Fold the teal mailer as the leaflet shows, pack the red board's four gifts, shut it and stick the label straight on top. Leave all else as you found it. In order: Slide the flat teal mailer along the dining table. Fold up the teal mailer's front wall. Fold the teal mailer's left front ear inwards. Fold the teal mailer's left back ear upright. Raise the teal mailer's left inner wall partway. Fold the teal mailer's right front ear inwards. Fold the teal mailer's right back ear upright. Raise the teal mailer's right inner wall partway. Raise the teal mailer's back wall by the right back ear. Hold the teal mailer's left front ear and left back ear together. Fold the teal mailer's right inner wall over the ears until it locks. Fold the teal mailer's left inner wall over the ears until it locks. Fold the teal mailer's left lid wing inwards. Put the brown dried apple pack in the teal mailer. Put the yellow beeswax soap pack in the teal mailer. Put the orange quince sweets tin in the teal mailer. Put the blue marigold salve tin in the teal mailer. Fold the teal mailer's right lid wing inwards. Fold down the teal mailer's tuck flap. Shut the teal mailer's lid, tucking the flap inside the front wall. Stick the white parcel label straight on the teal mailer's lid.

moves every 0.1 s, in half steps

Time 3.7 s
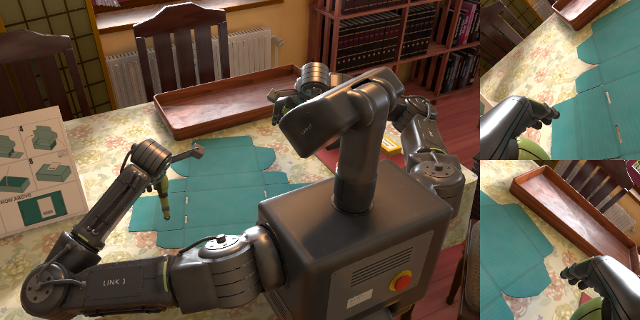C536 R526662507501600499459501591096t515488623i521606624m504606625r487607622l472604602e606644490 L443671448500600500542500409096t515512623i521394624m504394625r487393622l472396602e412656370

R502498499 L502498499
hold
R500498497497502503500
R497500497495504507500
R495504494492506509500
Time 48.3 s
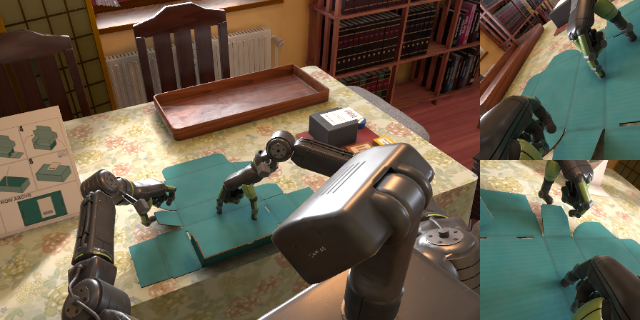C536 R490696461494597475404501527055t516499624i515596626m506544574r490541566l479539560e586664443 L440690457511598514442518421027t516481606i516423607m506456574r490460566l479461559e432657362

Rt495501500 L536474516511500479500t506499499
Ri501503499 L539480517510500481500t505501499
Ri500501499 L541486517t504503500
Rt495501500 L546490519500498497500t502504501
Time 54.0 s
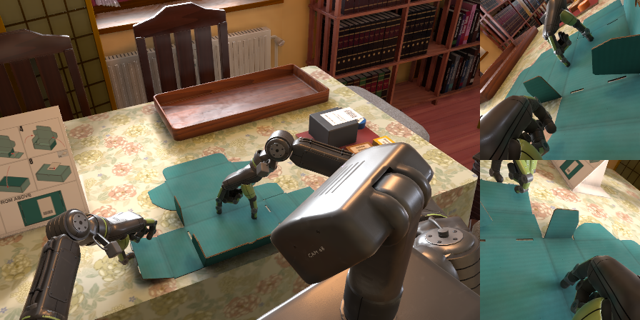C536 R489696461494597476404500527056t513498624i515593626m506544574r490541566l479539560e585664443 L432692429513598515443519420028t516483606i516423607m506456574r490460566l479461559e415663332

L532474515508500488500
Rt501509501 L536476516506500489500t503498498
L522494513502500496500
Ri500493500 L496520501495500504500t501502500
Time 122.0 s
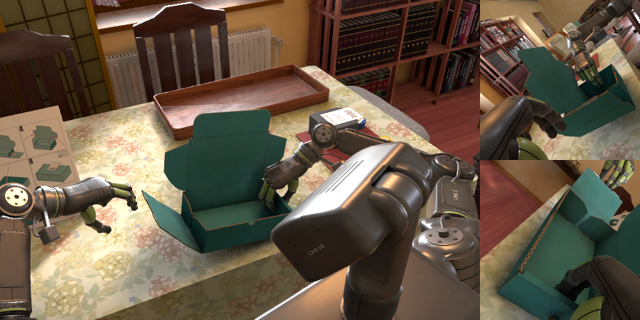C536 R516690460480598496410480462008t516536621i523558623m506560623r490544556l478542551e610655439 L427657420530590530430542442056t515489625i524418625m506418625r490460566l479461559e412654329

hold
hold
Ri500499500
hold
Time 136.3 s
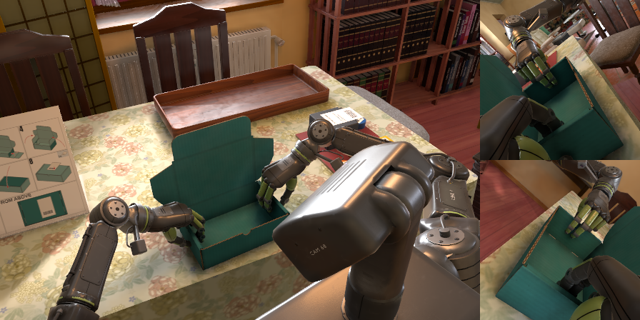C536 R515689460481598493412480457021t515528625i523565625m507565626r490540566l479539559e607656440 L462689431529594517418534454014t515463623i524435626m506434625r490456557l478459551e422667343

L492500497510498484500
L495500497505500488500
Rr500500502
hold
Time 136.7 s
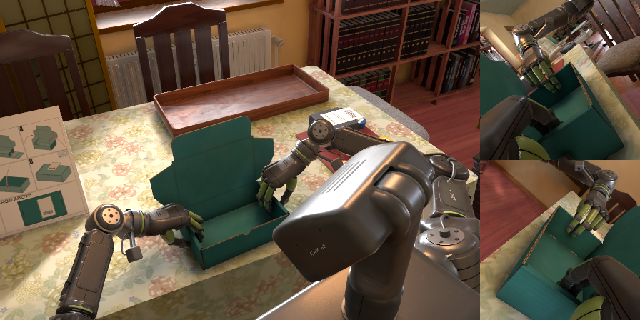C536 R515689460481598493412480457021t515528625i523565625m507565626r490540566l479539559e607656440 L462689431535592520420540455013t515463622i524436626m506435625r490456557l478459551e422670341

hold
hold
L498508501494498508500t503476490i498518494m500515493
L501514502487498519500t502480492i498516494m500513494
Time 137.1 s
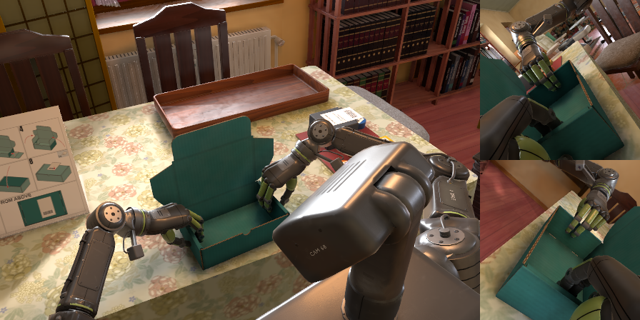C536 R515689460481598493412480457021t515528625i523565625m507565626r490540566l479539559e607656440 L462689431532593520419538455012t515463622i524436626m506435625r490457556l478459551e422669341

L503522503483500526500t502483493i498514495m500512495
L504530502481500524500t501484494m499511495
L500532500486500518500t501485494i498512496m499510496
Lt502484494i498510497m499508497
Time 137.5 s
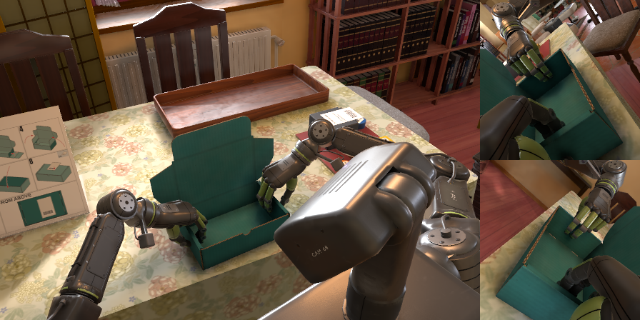C536 R515689460481598493412480457021t515528625i523565625m507565626r490540566l479539559e607656440 L462689431517598513415521452013t515465623i524437625m506436624r490457555l478459551e422663345

Lt502485494
Lt501489496i499507498m500506498
Lt500496499i500503499m500502499
Lt500501500i500499500m500499500
Rr500499502
hold
L496530498i500501500
Lm500501500
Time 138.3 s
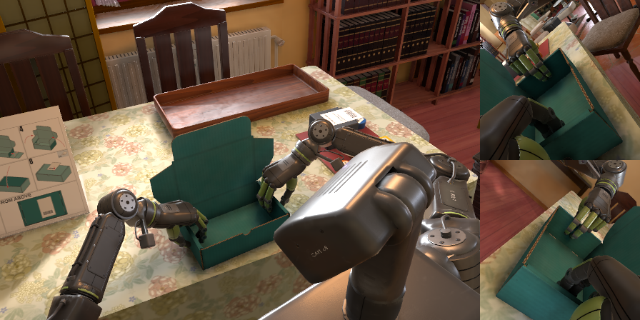C536 R515689460481598493412480457021t515528625i523565625m507565626r490540566l479539559e607656440 L462689431517598513415521452017t515467623i524435625m506434624r490457555l478459551e422663345

hold
Rr500498502 Lt500499500
L496528498i499503499r500503511l501502509
L499520498490500504500t502485495i498510497m500507497r500503509l501502507
L500512500487500509500t503472488i497516494m499514494r500501506l501501503
L501504502485500510500t504470485i497519493m499516493r500499499l501499498
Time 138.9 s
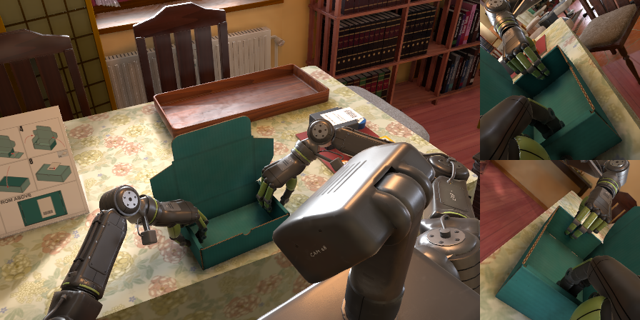C536 R515689460481598493412480457021t515528625i523565625m507565626r490539566l479539559e607656440 L462689431513599511414517452014t515464623i523435625m506435624r490460560l479461557e422662346

L501496502489500509500t504471486i498519493m499516493r500499498
Rr499500502 L500494500492500507500r500499498l500499498
L499496498496500501500m500515494r500499498l500500498e497488500
L496498498504500489500t504470485r500499498l500500498
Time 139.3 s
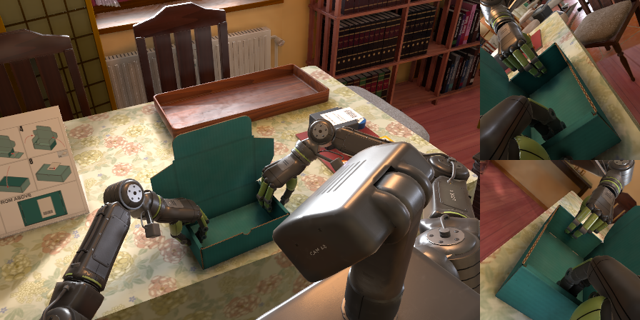C536 R515689460481598493412480457021t515528625i523565625m507565626r489539565l478539559e607656440 L463688431510599506414512451011t515464623i524438625m506437623r490458557l478460554e422659348

Rr500500502 L495498497510500481500
L493500495513500475500i497516494r500499499l500499498
L493498495514498474500
Rr501500502 L492498497514498474500
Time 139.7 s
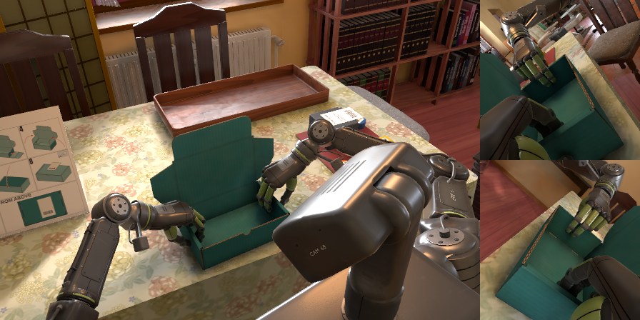C536 R515689460481598493412480457021t515528625i523565625m507565626r490540565l478539559e607656440 L462689431525596515417529453011t515463623i523438625m506437624r490456557l478459552e421665343

L493498498513500475500
L495498497507500483500
hold
hold
Rr500499503
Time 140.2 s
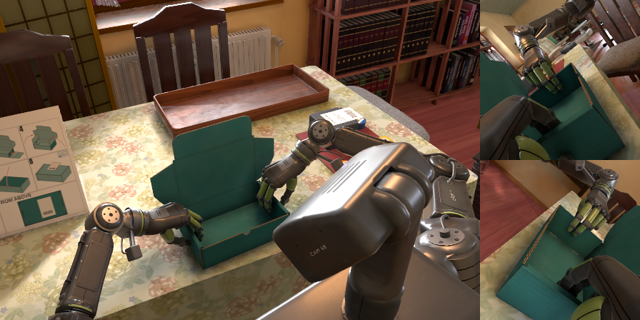C536 R515689460481598493412480457021t515528625i523565625m507565626r490540565l479539559e607656440 L462688431535592520420540455011t515463622i523437625m506437625r490456557l478459552e422669341

hold
hold
L500508500494498508500t503476490i498515495m499513494l500499499
L503518503487498519500t502480492i498513496m499511495
L504526502484500524500t502483493i498512496m500510495r500500499
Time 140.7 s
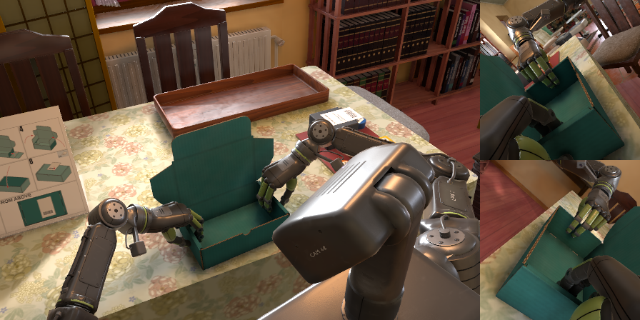C536 R515689460481598494412480457021t515528625i523565625m507565626r490540566l479539559e607656440 L462689431526595517417531453011t515463623i523437625m506436625r490457555l478458551e421667342

Rr499499503 L504536502483500526500t502485494i499511496m500509495
R504522499495498494500 L503538500485500519500i499510496m500508496
Lt501486495i499509497m499507497
Lt501486495
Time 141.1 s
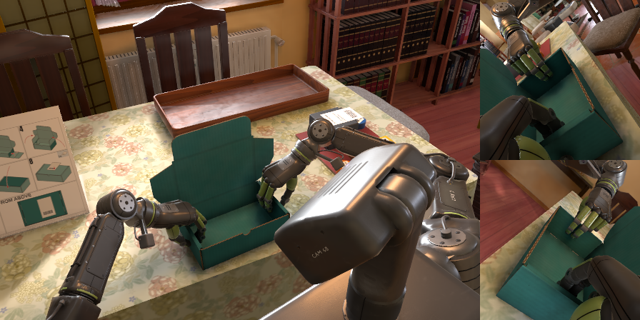C536 R515689460481598493412480457021t515528625i523565625m507565626r490540566l479539559e607656440 L462689431517598514415521452011t516464623i524437625m506437624r490457554l478458551e421663345

Lt501490496i499506498m500505498
Rr500500502 Lt500496499i500502500m500502500r500500501
Rr500500501 Lt500501500i500499500m500499500r500500501
Lm500499500r500500501
Lr500500501
Rr501499501 Lr500500501
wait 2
L500526500487502503500t499505501i500498500m500503501r500503512l501503509
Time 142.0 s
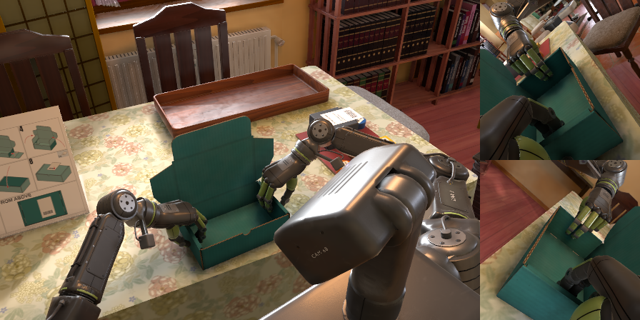C536 R515689460481598493412480457021t515528625i523565625m507565626r491540566l479539559e607656440 L462689431516598514415521452015t516465623i524436625m506435624r490457554l478458551e421663345

L500516500485500508500
L502506499487500509500t501491498i499505499m500504499r500502509l501502507
L502498499487500509500t503475491i498513497m499510495r499499502l501500500e502476514
Rr499499502 Lt504465484i497518494m499516492r499499498l501500497
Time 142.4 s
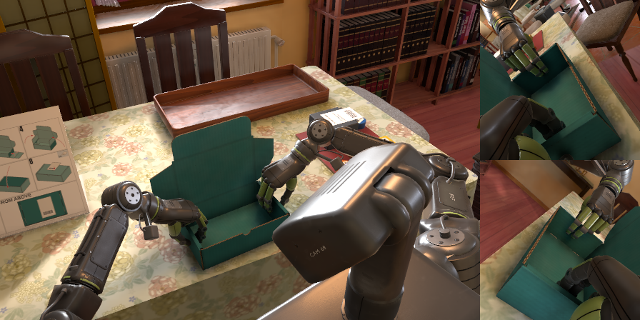C536 R515689460481598493412480456021t515528625i523565625m507565626r491540565l479539559e607656440 L462688431510599507414512451011t516462623i524436625m506436625r490459563l479461558e422660347

L500500500t504471485r500500497
L499500498505500490500t504471485i498518493m499517492r500500497l501500498
L496500498510500481500t504471485m499516493r500499497l501499498
L495498497513500475500i498516494l500499498
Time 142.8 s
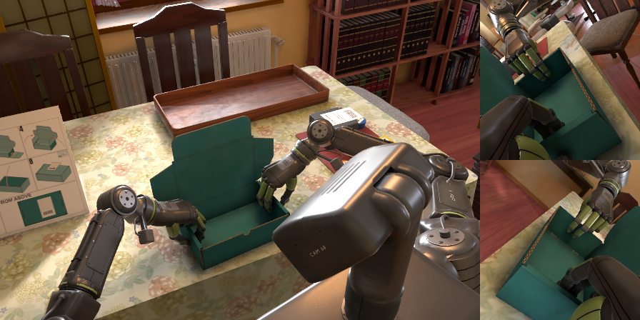C536 R515689460481598493412480456021t515528625i523565625m507565626r490540565l479539559e607656440 L462688431518598511415521452007t515461622i524439624m505439624r490458560l479460555e421661346

L495500497513500475500t504471485r500499497l500500498
L495500497513500475500l500500498
L495498497513498475500
Rr501499502 L496498498507498483500
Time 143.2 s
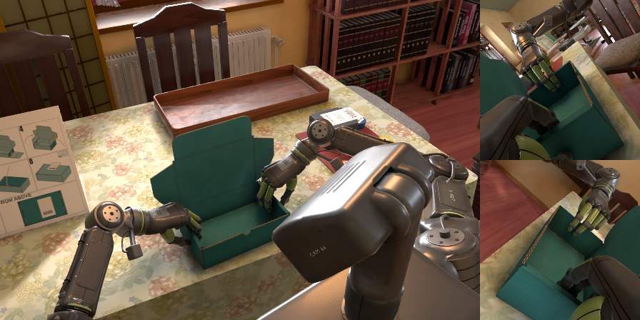C536 R515689460481598493412480456021t515528625i523565625m507565626r490540565l479539559e607656440 L461688430532593520419538455004t516459622i523441624m505440624r490457559l479460553e421668341

L498498501502500493500t504472486i497516494m500514493r500500498l500499498
hold
Rr500499503 L500500500
hold
L501500502
hold
Rr500500504
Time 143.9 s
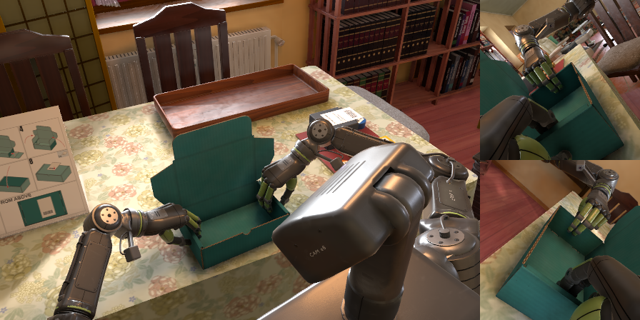C536 R515689460481598493412480456021t515528625i523565625m507565626r490539565l479539559e607656440 L461688430535591520420540455004t515458621i522440625m506439625r490457557l478459551e421669341

L501500502500500500500t503476489r500500499l500499500
L504508502495500510500t502480491i499514495m499512494
L507518505489500521500t501483493i499512496m499511495
L507526505484500524500t501485494i499511496m500509496
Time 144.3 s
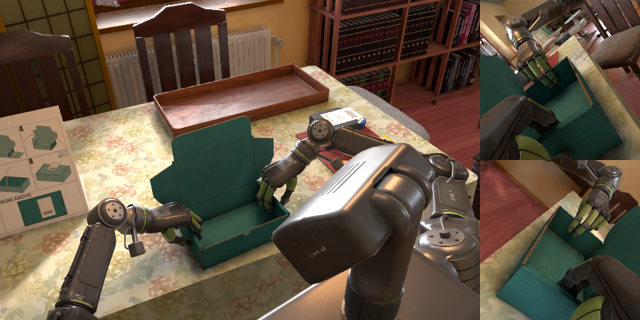C536 R515689460481598493412480457021t515528625i523565625m507565626r490540566l479539559e607656440 L461689431526595517417531453004t516459622i523440625m506439625r490457555l478458551e421667342

R503522497496500495500 L510534505483500526500t501486495i499510496
Rr499500503 L507538505486500518500t502486494i499509497m500508496
Lt501487495
Rr499500502 Li498508498m499507497
Lt500491497i499506498m499506498r499500501
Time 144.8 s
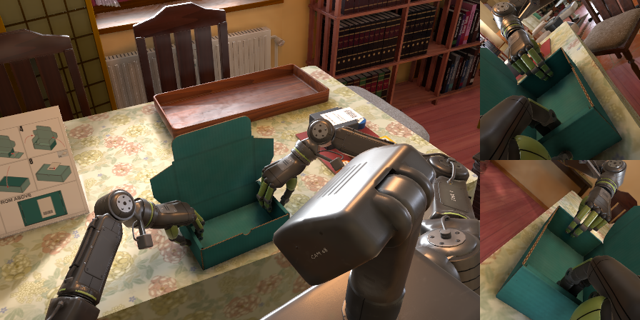C536 R515689460481598493412480457021t515528625i523565625m507565626r490540566l479539559e607656440 L461689431517598514415522451004t516459622i524440625m506439625r490458553l478458551e421663344

Rr500500502 Lt500497499i500502499m500502499r500500501
Lt500501500i500499500m500499500r501500500
Lt500503500i500497500m501497500r500499500
Li500496500m500496500r500500501
Rr500500502 Li500497500m500497500
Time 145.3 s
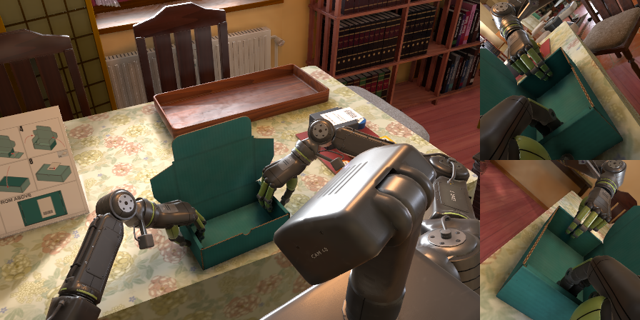C536 R515689460481598493412480457021t515528625i523565625m507565626r490540566l479539559e607656440 L462689431517598514415521452010t516463623i524438625m507437625r491458552l478458551e421663345

Li500499500m500501500
L502536499i500501500m500501500
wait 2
Lr499499502
Rr500499501
Lt500499499r499499503
hold
Lr500499503
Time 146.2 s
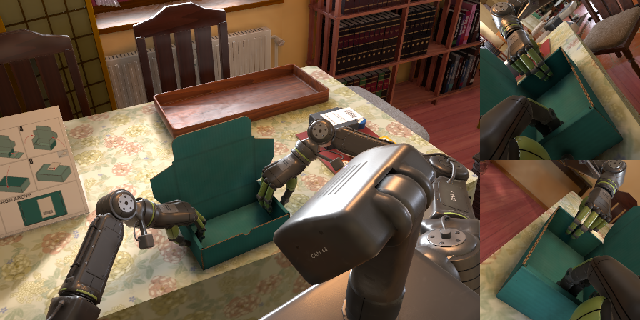C536 R515689460481598493412480457021t515528625i523565625m507565626r490540565l479539559e607656440 L462689431516598514415521452011t517463622i524437625m507436625r490458552l478458551e421663345

R504514499t500495500i501506501m500506500 L502528499t499505500i500496500m500496500r500500504l500501501
R504476499t500491500i501510501m500509500 L503492497t498509501r500500508l500500503e499480511
R502432499i500509500r500499502 L502450499t499510502i500496500r499500511l500501504
R492410494500508497500r500501500 L492416499496498498500m500498501r499500512l501502506
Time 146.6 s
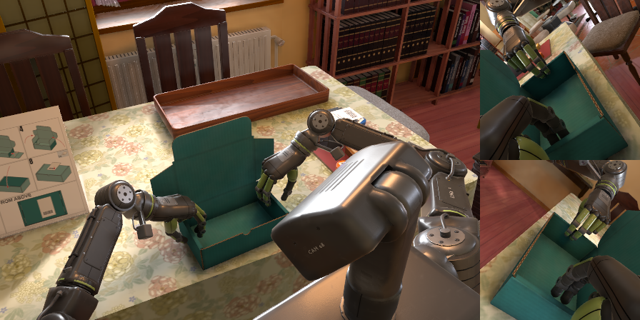C536 R515681460483598491411481458038t515520625i524574626m507573626r490539567l479539559e606654440 L462683432517598510415520451024t515472623i524433625m507433625r490459561l478459554e421660346

R484424485502516496500r500501499 L479410494499492498500r500500503
R479456482505526496500 L470434490500482500500t500502501i500499501r500500502l501500502
R476482484503534495500 L464460489502470499500r500501501l501500502
R477496486503538495500e507482499 L461474489503466497500r500501501
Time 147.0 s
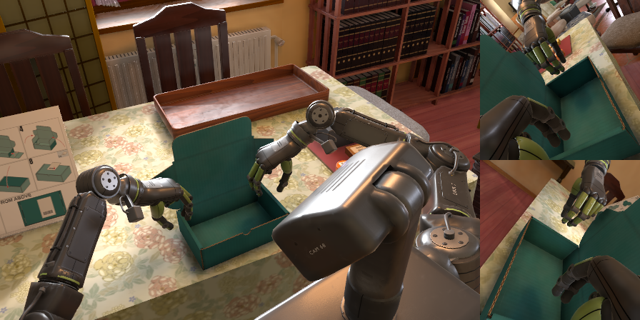C536 R511673457486599496405485473040t515519625i523575625m507574626r490540566l479539559e606649441 L456671430516598513422520440028t515474624i524432626m507431626r490459565l479460558e418653343

R477498486503540495500e507480499 L460480490503464497500r500501501
R477500483503540495500 L458482492502464499500
R476502484505538493500 L461484492502464499500r500500501
R476500484505538493500 L461484492503464497500
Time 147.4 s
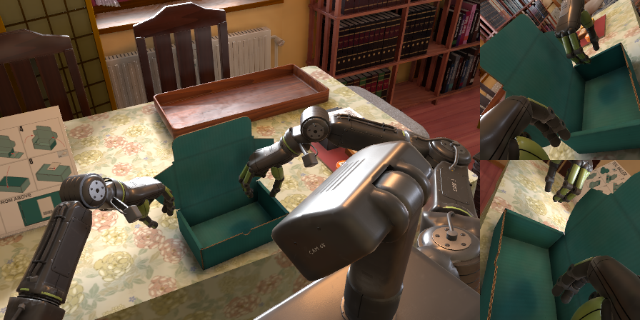C536 R506673455491600503401491505040t515519625i523575625m507574626r490540566l479539559e606645441 L446666429513597519444523420028t515475624i524432626m507432626r490460566l479461559e414651334

R476500484503540495500 L461484492503464497500e485486462
R477500486503540495500 L461484492502466499500
R477500486503538495500 L462484493503466500500
R477500486505538493500 L461484495504464499500
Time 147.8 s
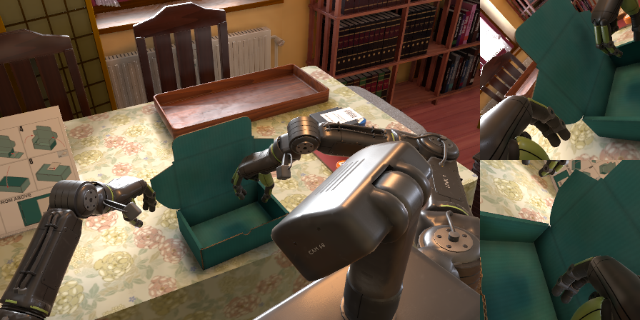C536 R501674452498600507406495534040t515519625i523575625m507574626r490540566l479539559e600643443 L437663428508597524468525409028t515475624i524432626m507432626r490460566l479461559e411649327

R474502486505538493500 L463484495503466497500
R474500486503540495500 L478490496502480499500
R477500486503540495500
R478500487505538493500 L502498499
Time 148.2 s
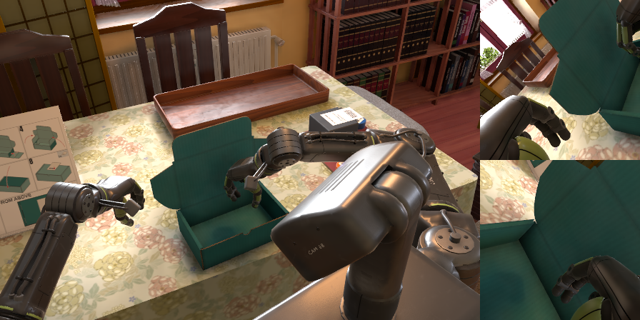C536 R495674449505599510420498559040t515519625i523575625m507574626r490540566l479539559e588641446 L432662427506596526479527406028t515475624i524432626m507432626r490460566l479461559e410648323

R477502486503538492500
R475502487503538495500e432484501
R477506489503538495500e431482497
R479524489503532495500e441500496
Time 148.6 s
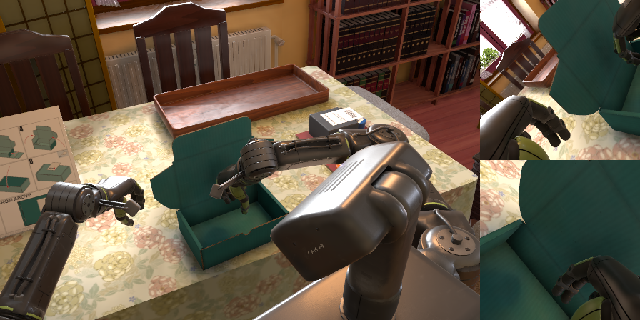C536 R490676447513599510439500580040t515519625i523575625m507574626r490540566l479539559e573638446 L433662427506596526479526406028t515475624i524432626m507432626r490460566l479461559e410648323

R481546487502524496500
R491576492500512497500 L503496500
R499592498
R502584499
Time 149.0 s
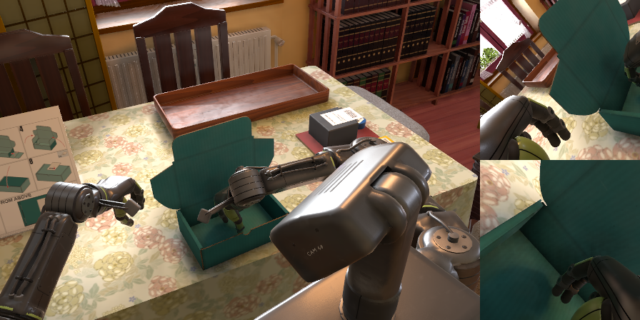C536 R488690446516598509446501584040t515519625i523575625m507574626r490540566l479539559e567645445 L433662427506596526479526406028t515475624i524432626m507432626r490460566l479461559e410648323

R503560497501500502500
R503530497
R506526498i501501501e503504500
hold
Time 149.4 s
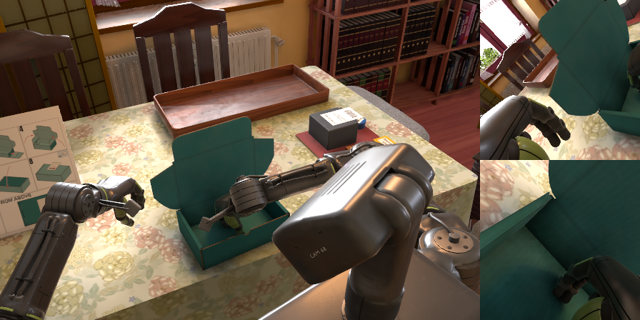C536 R488695446514599510446499584039t514520624i522574625m507574626r490540566l479539559e567648445 L433661427506596526479527406028t515475624i524432626m507432626r490460566l479461559e410648324

Ri502501501
Rt502499500
Ri503502501
L501500504
hold
Rt502500501
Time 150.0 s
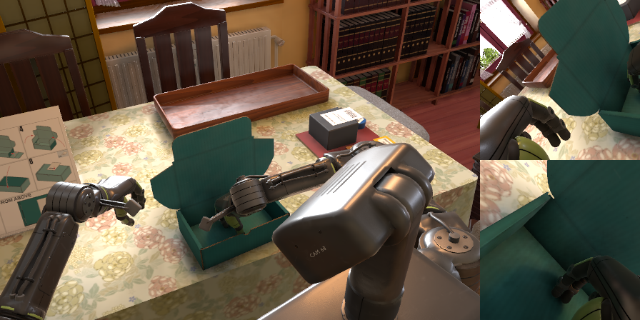C536 R488695446513599511447498585039t515519624i523573625m507574626r490540566l479539559e567648445 L433662427506596526479527406028t515475624i524432626m507432626r490460566l479461559e410648324

Ri502503502 L500500503
hold
Ri503504501
R505530496 L496504522
R503532497t502500500 L485512561
R502534499i502505501 L501516579498498501500
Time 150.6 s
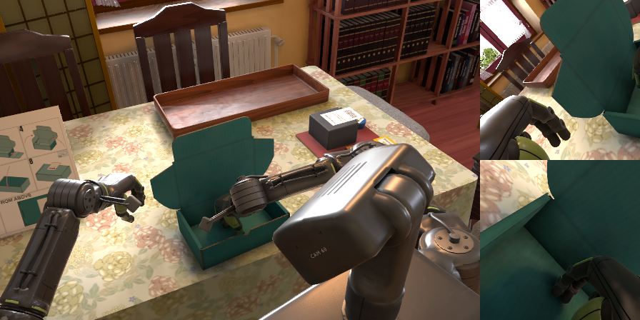C536 R488695446513599511447498585039t514519624i524573625m507574626r490540566l479539559e567648445 L432662431506596526479527406028t515475624i524432626m507432626r490460566l479461559e412648329

L539518569e521492564
Rt504502501i502505501 L556512536
Rt505503501 L540506497500500500500
L528504468500498500500
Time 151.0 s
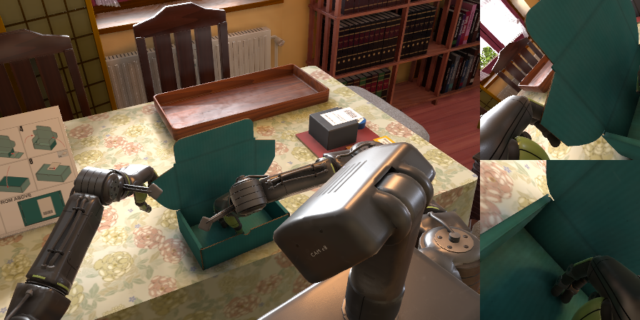C536 R487695446513599511446498584041t513518625i525574625m507574626r490540566l479539559e567648445 L440665441505597525480526406028t515474624i524432626m507432626r490460566l479461559e414648337

Rt506503500i501505501 L530506455500494500500
L542508460500492500500i500501499
Rt507503500 L550506472500488500500
L555502487499486498500i500502499
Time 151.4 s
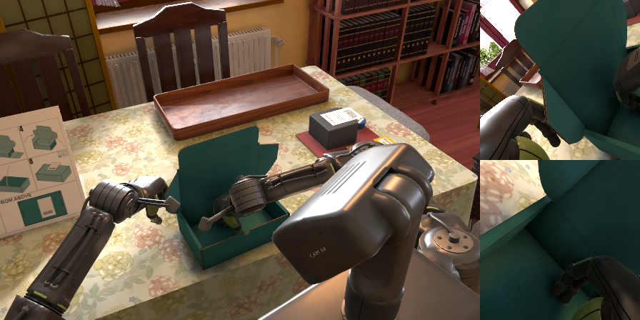C536 R487695446513599511446498584041t513518625i524575625m507574626r490540566l479539559e567648445 L448667432503596526486526405028t515474624i524431625m507432626r490460566l479461559e412648331

Rt508503500 L558498502499488498500
Rt508504500i500503501 L554494519500488500500
Rt509504500 L549490532500488500500
L541490544498490501500
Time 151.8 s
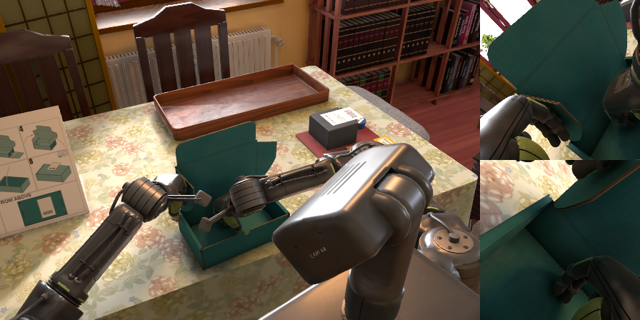C536 R487695446513599511446498584041t513518624i524575625m507574626r490540566l479539559e567648445 L457666434502596526495526404027t515475624i523433625m507432626r490460566l479461559e415648339

Rt510504500 L529492554498492501500
Ri500502501 L516496561
L506500564
Rt511504500 L498502558e522492534
